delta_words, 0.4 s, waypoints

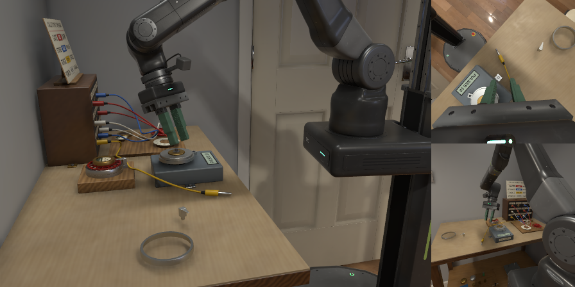R -85 237 808, 32 93 -19, -51 0 -86, 30. Base. Camera 363, 0 30 95, 100 1 0

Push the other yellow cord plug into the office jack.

R right 36 down 41 near 32 tipnear 1 ccw 23 tipright 3 B500500500
